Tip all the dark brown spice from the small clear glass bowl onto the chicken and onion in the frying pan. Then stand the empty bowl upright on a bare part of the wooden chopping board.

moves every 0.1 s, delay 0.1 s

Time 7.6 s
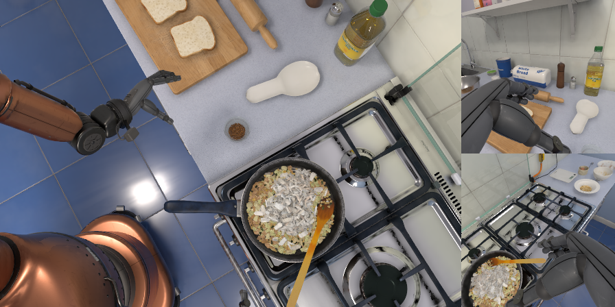C581 R515699215524566572569541440081t513490603i518589604m503590605r489590602e431625154 L469742323576565498484516403081t513510603i518411604m503411605r489410602e391651298

L524546497494501499500
L523547496494500499500
L523547496494501499500
L522545496494501499500
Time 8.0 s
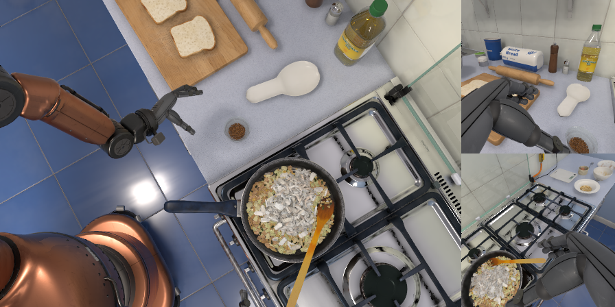C581 R515699215524566572569541440081t513490603i518589604m503590605r489590602e431625154 L481765321577563490483506402081t513510603i518411604m503411605r489410602e405674305

L518540497495500499500
L514533498496500499500
L510524498
L506515498
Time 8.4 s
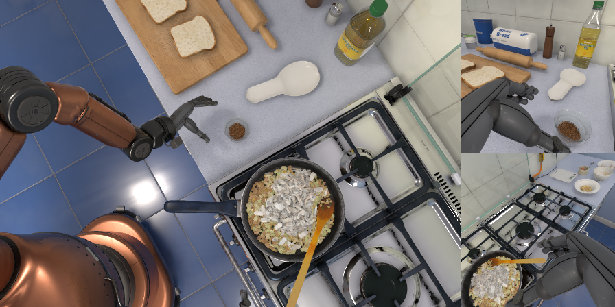C581 R515699215524566572569541440081t513490603i518589604m503590605r489590602e431625154 L488780320578561486482500402081t513510603i518411604m503411605r489410602e410688306

L504507499
hold
hold
hold
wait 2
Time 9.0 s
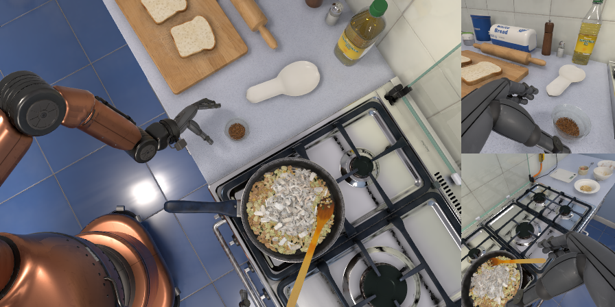C581 R515699215524566572569541440081t513490603i518589604m503590605r489590602e431625154 L489782319578561486482500402081t513510603i518411604m503411605r489410602e411690306

L499499500
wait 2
L500500500
L503502501
L506504501
L511509500
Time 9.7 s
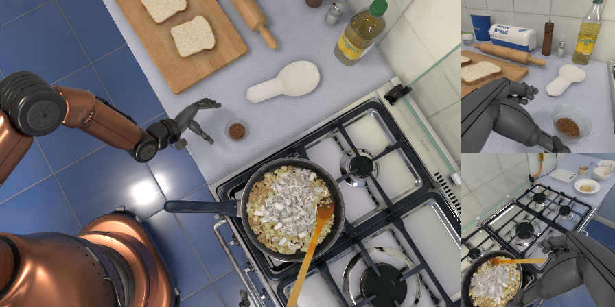C581 R515699215524566572569541440081t513490603i518589604m503590605r489590602e431625154 L490783320578561486482500402081t513510603i518411604m503411605r489410602e412691306

L515513500
L517515498
L518515497
L517514497
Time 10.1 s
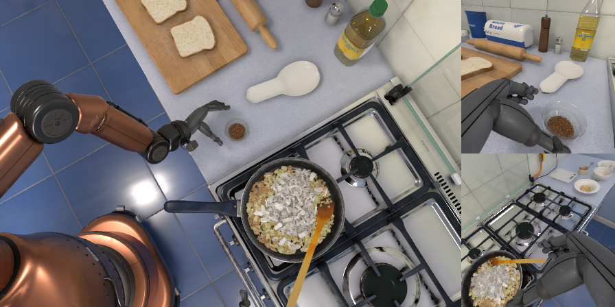C581 R515699215524566572569541440081t513490603i518589604m503590605r489590602e431625154 L497789319578561486482500402081t513510603i518411604m503411605r489410602e417699303

L514512498
L511509498
L508507498t500495501i500505501m500506500r500506500
L505505499t500489501i500512501m500512500r500512500
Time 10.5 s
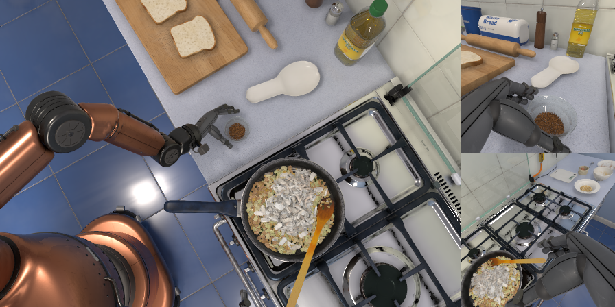C581 R515699215524566572569541440081t513490603i518589604m503590605r489590602e431625154 L503793318578561486482500402081t513509604i518412605m503412605r489411602e420705300

L503503500t500488501i500513501m500512500r500512500
Lt500488500i500511500m500512500r500512500
L500500499t500499500i500499500m500499500r500505500
Lt500494501i500502501m500499500
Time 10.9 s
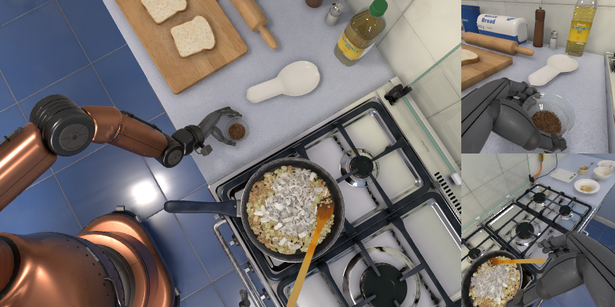C581 R515699215524566572569541440081t513490603i518589604m503590605r489590602e431625154 L503794318578561486482500402064t512500604i518422605m503424605r490426602e420706299

Lt501487501i500506501m500500499
Lt501484501i499510501m500503500
Lm500503500
Lt501485500i499513500m500505500r500502500
hold
L500496500
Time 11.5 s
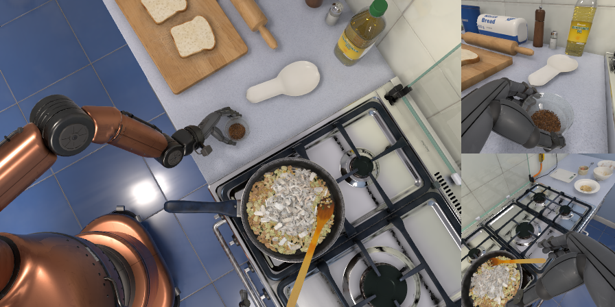C581 R515699215524566572569541440081t513490603i518589604m503590605r489590602e431625154 L503794318578561486482500402062t513497605i517422606m503423605r490427602e420706299

L500492500t501484500
L500486500
L500480499
L501471499
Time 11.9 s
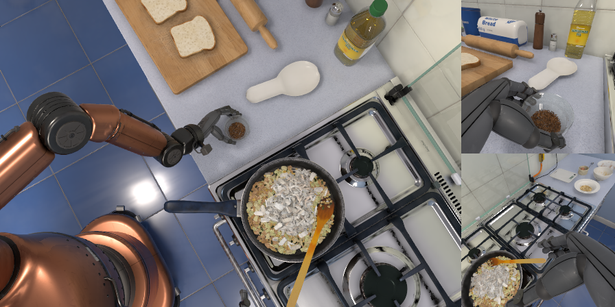C581 R515699215524566572569541440081t513490603i518589604m503590605r489590602e431625154 L503789318578561486483500402062t512498605i517422605m503424605r490427602e420701300

L502464497
L504457493
L506454490500501500500
L509458487
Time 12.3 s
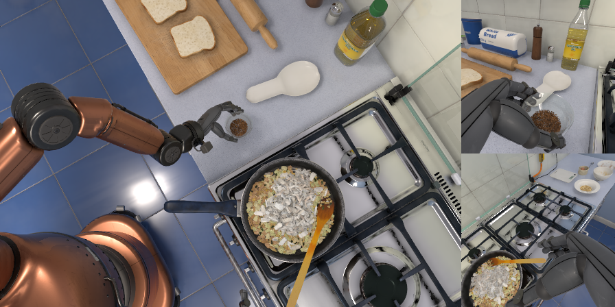C581 R515699215524566572569541440081t513490603i518589604m503590605r489590602e431625154 L505774316578561486482500402062t512498605i517422605m503424605r490427602e419689299

L510466485
L508476487
L505486491
L503494495
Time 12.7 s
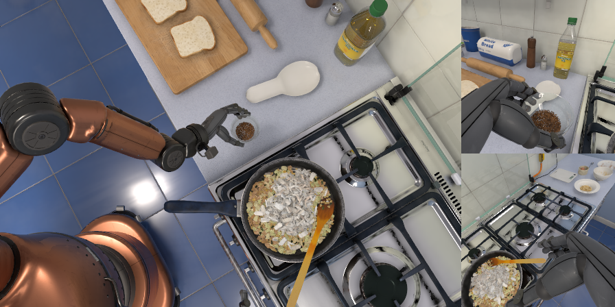C581 R515699215524566572569541440081t513490603i518589604m503590605r489590602e431625154 L508761310578561486482500402062t512498605i517422605m503424605r490427602e419676295

hold
hold
hold
L501499498502500500500
L503498494504501501500
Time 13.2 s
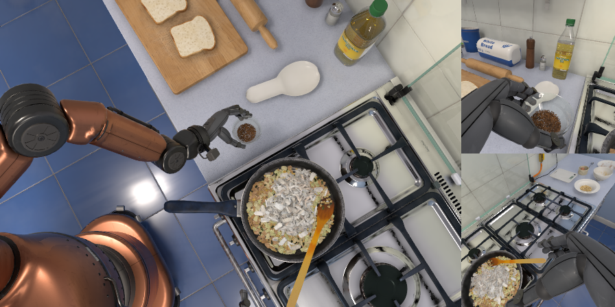C581 R515699215524566572569541440081t513490603i518589604m503590605r489590602e431625154 L509760310578561486482501402062t512498605i517422605m503424605r490427602e420676294

L506497485507502504500
L510497476510503506500
L515496465513505507500
L517497458515506508500
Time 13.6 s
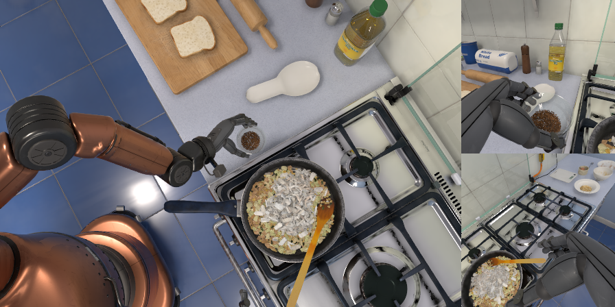C581 R515699215524566572569541440081t513490603i518589604m503590605r489590602e431625154 L513759300572569492476513404062t512498605i517422605m503424605r490427602e426674285

L519496454516505508500
L519496454516505508500
L518497457516506508500
L516498462516506509500
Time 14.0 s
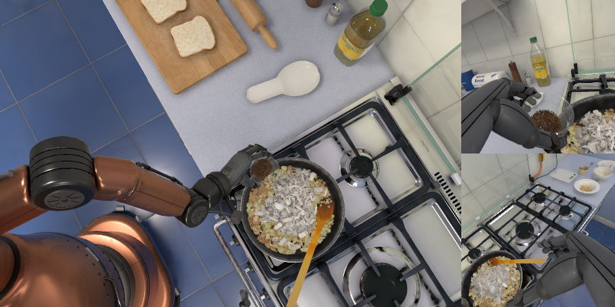C581 R515699215524566572569541440081t513490603i518589604m503590605r489590602e431625154 L521758281563577504466532412062t513498605i517422605m503424605r490427602e436674267

L513498471516505509500
L510498479515505508500
L507499487515506508500
L504499494516506508500
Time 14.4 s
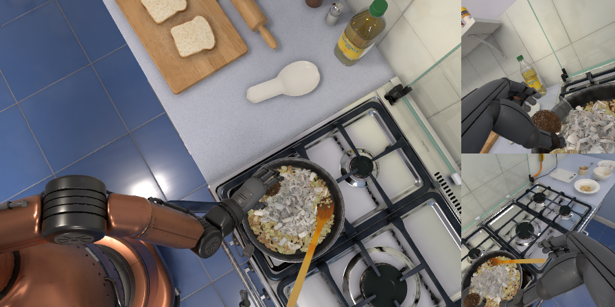C581 R515699215524566572569541440081t513490603i518589604m503590605r489590602e431625154 L525758272554582518454546424062t513498605i517422605m503424605r490427602e440675255

L503499496516506508500
L503500496516505508500
L503500496516505508500
L504500496516506508500
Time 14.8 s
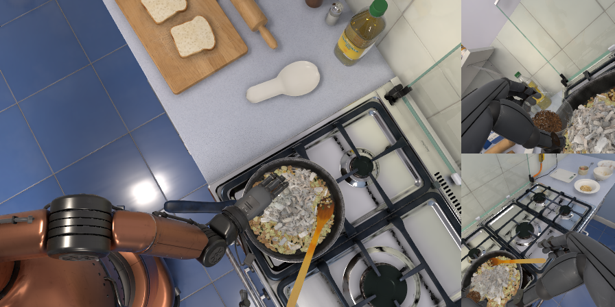C581 R515699215524566572569541440081t513490603i518589604m503590605r489590602e431625154 L527758270546582534442557441062t513498605i517422605m503424605r490427602e441677249

L503501495515506508500
L503501496515505508500
L503501495516505508500
L503500495516506508500
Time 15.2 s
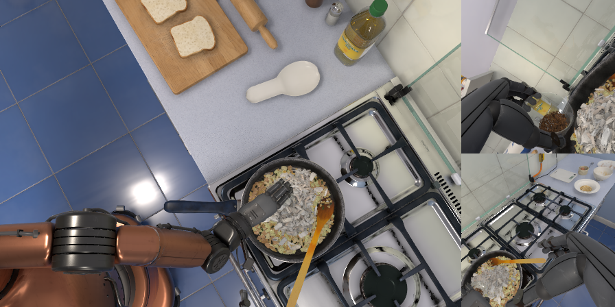C581 R515699215524566572569541440081t513490603i518589604m503590605r489590602e431625154 L528759269539578549431560460062t513498605i517422605m503424605r490427602e443680243

L503500494515506508500
L502500494516506508500
L501500493516505508500
L501500494515505508500
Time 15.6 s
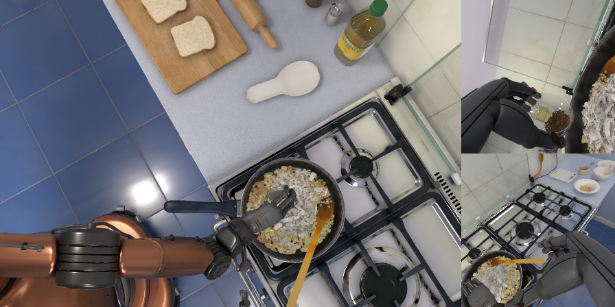C581 R515699215524566572569541440081t513490603i518589604m503590605r489590602e431625154 L529758267535569564421558481062t513498605i517422605m503424605r490427602e443683237

L501500494514505508500
L501501494514505507500
L501501494514505507500
L500500495514505507500
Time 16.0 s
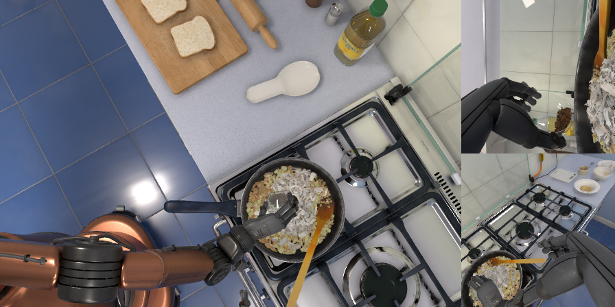C581 R515699215524566572569541440081t513490603i518589604m503590605r489590602e431625154 L530759265533558575414551499062t513498605i517422605m503424605r490427602e443685232

L500500494514505507500
L500501495513505507500
L499501495513505507500
L499501496513505507500
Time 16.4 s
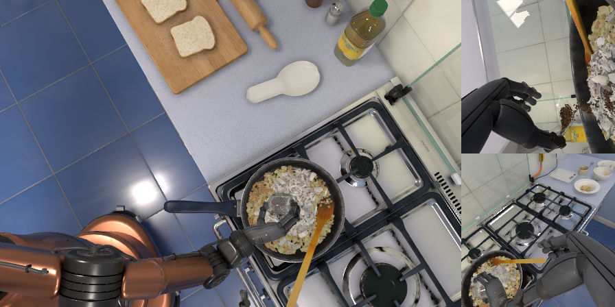C581 R515699215524566572569541440081t513490603i518589604m503590605r489590602e431625154 L530759263534545583410540515062t513498605i517422605m503424605r490427602e443687228

L499502496513505507500
L499502495513504506500
L498502496512504506500
L499501497510503505500t500485499i500512500
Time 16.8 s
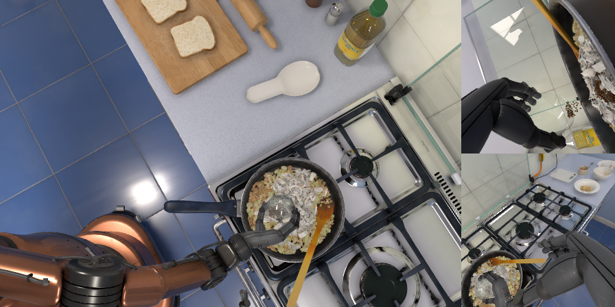C581 R515699215524566572569541440081t513490603i518589604m503590605r489590602e431625154 L529759261536532588408527528062t513498605i517422605m503424605r490427602e443689224

L499500498506502503500
L499500499504502502500
hold
L499500500
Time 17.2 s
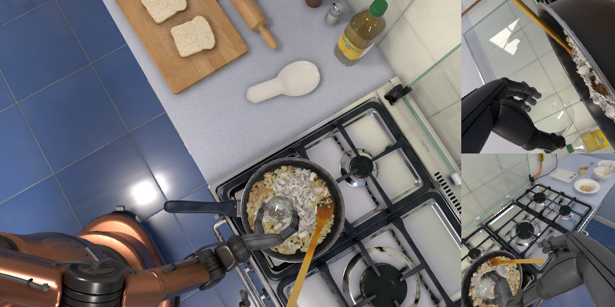C581 R515699215524566572569541440081t513490603i518589604m503590605r489590602e431625154 L529759261537527589408521532062t513498604i518423605m503424605r490427602e443690223

hold
hold
hold
hold
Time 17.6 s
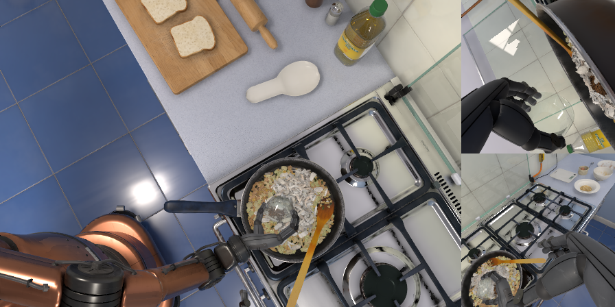C581 R515699215524566572569541440081t513490603i518589604m503590605r489590602e431625154 L529759261537527589408521532062t513498604i518423605m503424605r490427602e443690223

hold
L500499500498499499500
L500499500497497497500
L500499500495496494500
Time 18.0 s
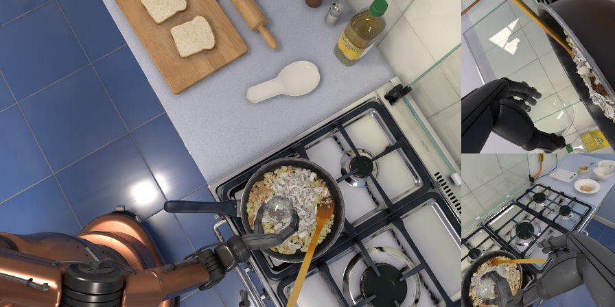C581 R515699215524566572569541440081t513490603i518589604m503590605r489590602e431625154 L529759261536528589408523531062t513498604i518423605m503424605r490427602e443690223

L500500500492495491500
L500499500490493488500
L500498500490492487500
L499499500489491487500
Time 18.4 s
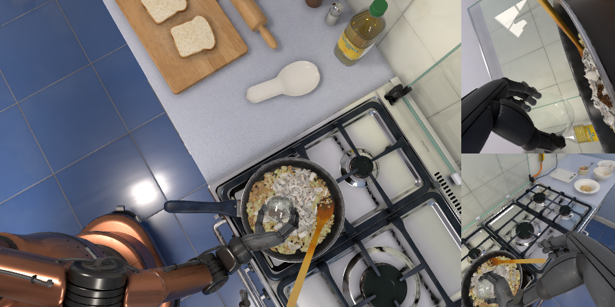C581 R515699215524566572569541440081t513490603i518589604m503590605r489590602e431625154 L529759261533535588411542516062t513498604i518423605m503424605r490427602e443693224

L499499500489492487500
L500499500489492486500
L500498500489492486500
L499499501489491487500
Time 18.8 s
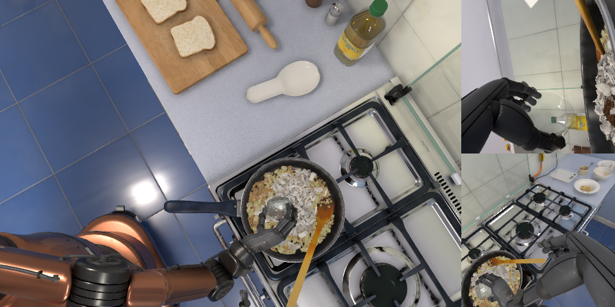C581 R515699215524566572569541440081t513490603i518589604m503590605r489590602e431625154 L529759261530544585420561497062t513498604i518423605m503424605r490427602e444696225

L499498502489491487500
L497498505489492487500
L495497508489492487500
L491496513489492487500
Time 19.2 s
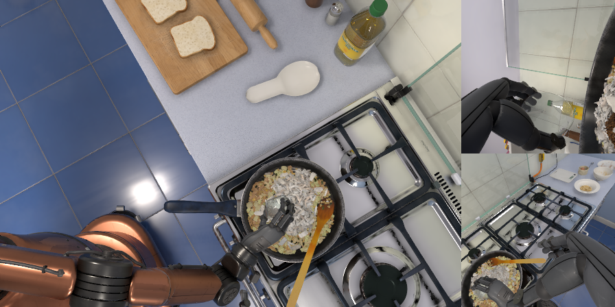C581 R515699215524566572569541440081t513490603i518589604m503590605r489590602e431625154 L528759263529552581435572476062t513498604i518423605m503424605r490427602e444698227

L488496518489492486500
L485496522490492486500
L483496527489491487500
L480496532489491487500
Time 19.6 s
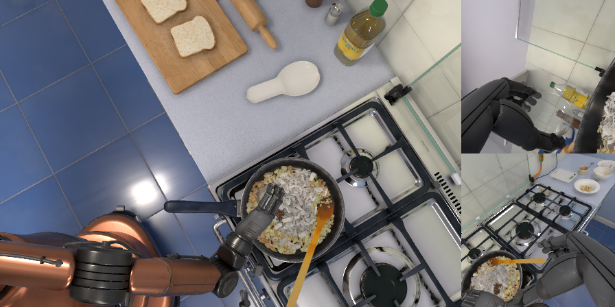C581 R515699215524566572569541440081t513490603i518589604m503590605r489590602e431625154 L522758272530559575455578457062t512498604i518423605m503424605r490427602e445694233

L477496535489492487500
L475497538489492487500
L475498539489491487500
L475499538489491487500
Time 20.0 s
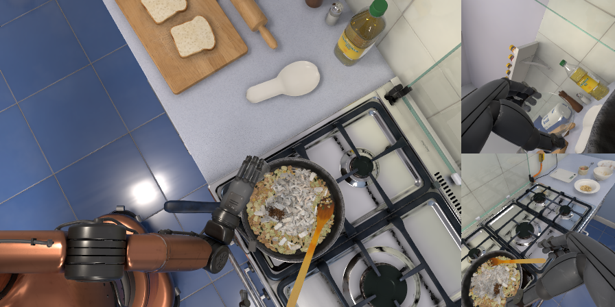C581 R515699215524566572569541440081t513490603i518589604m503590605r489590602e431625154 L512757288534565568477576439062t512498604i518423605m503424605r490427602e444686243

L475499538489492486500
L474500539489492486500
L474501539489491487500
L475502538489491487500t502484500
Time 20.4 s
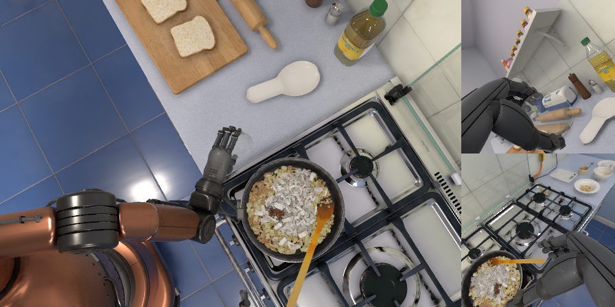C581 R515699215524566572569541440081t513490603i518589604m503590605r489590602e431625154 L501757305539568562500567426062t512498604i518423605m503424605r490427602e441680256

L475503538489492487500
L474504538489492487500
L474504539489492487500
L475506539489491486500
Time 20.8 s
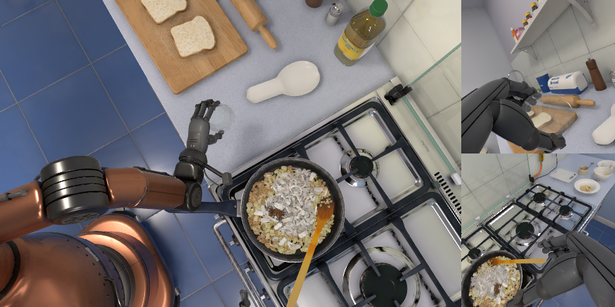C581 R515699215524566572569541440081t513490603i518589604m503590605r489590602e431625154 L491759319545570556519553418062t513498604i518423605m503424605r490427602e438677265

L475507538489491486500
L475509537489492487500
L475511537489492487500
L475513537489492487500
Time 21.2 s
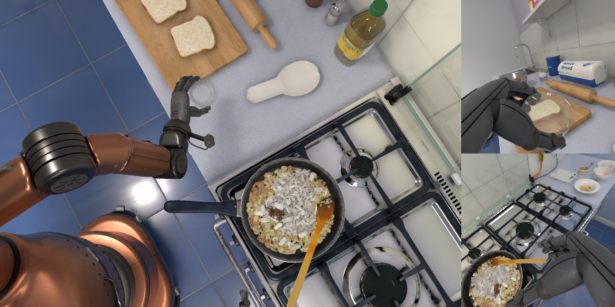C581 R515699215524566572569541440081t513490603i518589604m503590605r489590602e431625154 L480763337553569550541530414062t513498604i518423605m503424605r490427602e430676281

L476515536489492487500
L477517533489492487500
L479520530490492488500
L482522527492494491500
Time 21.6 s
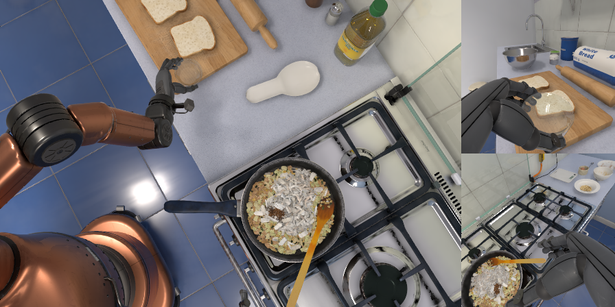C581 R515699215524566572569541440081t513490603i518589604m503590605r489590602e431625154 L470771352560565546555507417062t513498604i518423605m503424605r490427602e422680293

L485525522495496494500
L488525516497498496500
L492524511
L495520506
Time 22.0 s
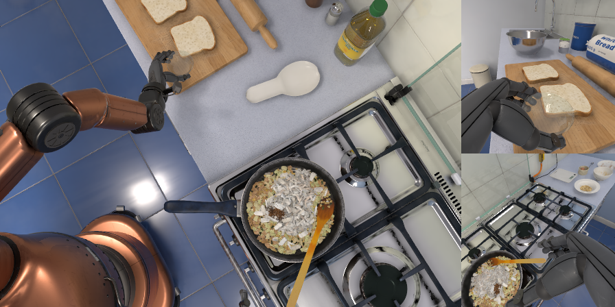C581 R515699215524566572569541440081t513490603i518589604m503590605r489590602e431625154 L465782360563564544558499419062t513498604i518423605m503424605r490427602e420689299

L497516503
L499511501
L499507500
hold
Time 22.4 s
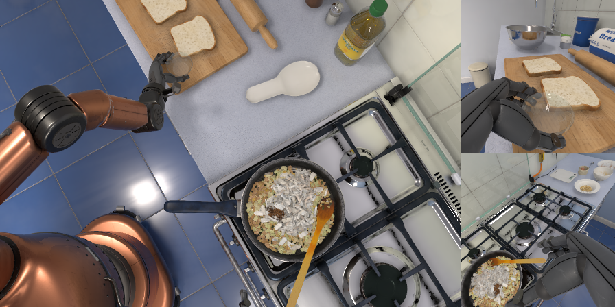C581 R515699215524566572569541440081t513490603i518589604m503590605r489590602e431625154 L465787361563564544558499419062t513498604i518423605m503424605r490427602e420693299

L500500500
hold
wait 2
L500500500501501500500
L500502500
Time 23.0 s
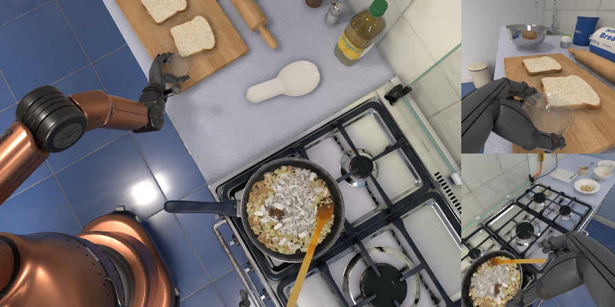C581 R515699215524566572569541440081t513490603i518589604m503590605r489590602e431625154 L465788361563564544558499419062t513498604i518423605m503424605r490427602e420694299

L500503500
L500503500
L500504500
L500505500500500501500
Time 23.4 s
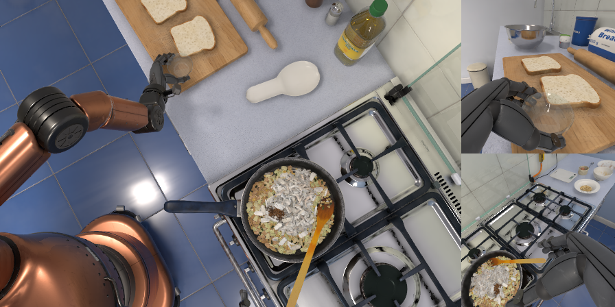C581 R515699215524566572569541440081t513490603i518589604m503590605r489590602e431625154 L465789361563564544557500418062t513498604i518423605m503424605r490427602e420696299

L500499500500500500500
hold
hold
hold
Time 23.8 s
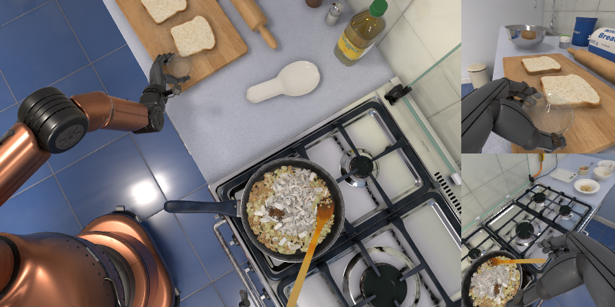C581 R515699215524566572569541440081t513490603i518589604m503590605r489590602e431625154 L465789361563563545557500418062t513498604i518423605m503424605r490427602e420696299

hold
Lt500484500m500503500
L500500500500500501500t500489501i500508501m500502500
Lt500497500i500502500m500501500
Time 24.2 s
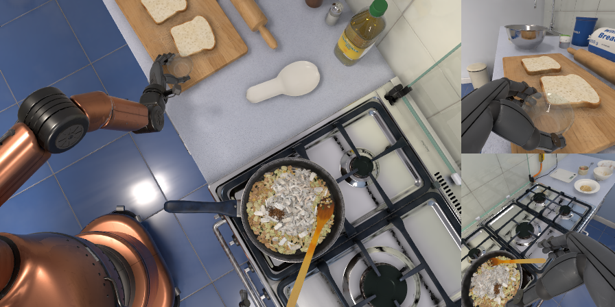C581 R515699215524566572569541440081t513490603i518589604m503590605r489590602e431625154 L465789361563564545557501418062t513498604i518423605m503424605r490427602e420696299

Lt500501500i500499500m500499500r500499500
Lt500503500i500497500m500497500r500496500
Lt500505500i500495500m500494500r500493500
Lt500509499i500491499m500490500r500489500
Lt500507500i500494500m500492500r500491500
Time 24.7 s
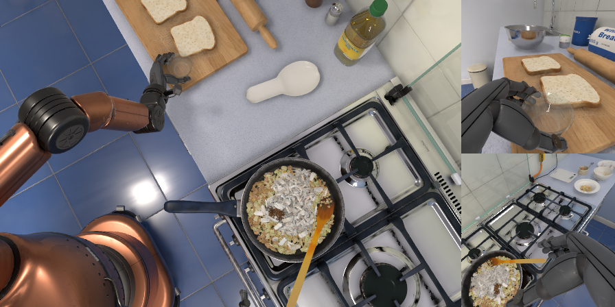C581 R515699215524566572569541440081t513490603i518589604m503590605r489590602e431625154 L465789361563564545557501418069t513502604i518419605m503421605r490424602e420696299

Lm500496500r500493500
hold
Lt500499500i500501500
hold
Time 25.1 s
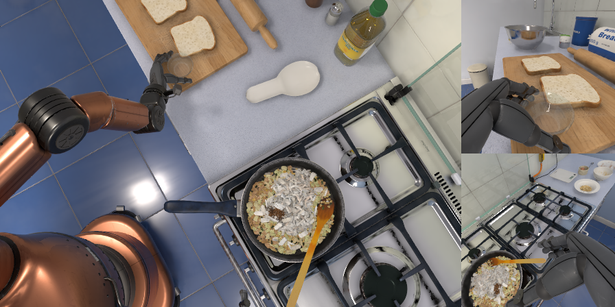C581 R515699215524566572569541440081t513490603i518589604m503590605r489590602e431625154 L465789361563564545557501418081t513508604i518413605m503414605r489414602e420696299

hold
L499498499t499503499i500497499m500497500r500496500
L498496499
L497492498
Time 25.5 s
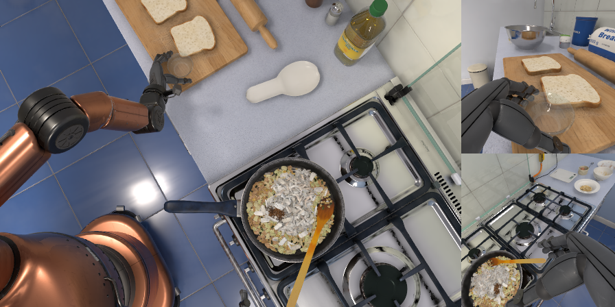C581 R515699215524566572569541440081t513490603i518589604m503590605r489590602e431625154 L464788361563564544557501418081t513509603i518412604m503412605r489410602e420695299

L495486497t500501500
L493479495
L490471493
L488466491
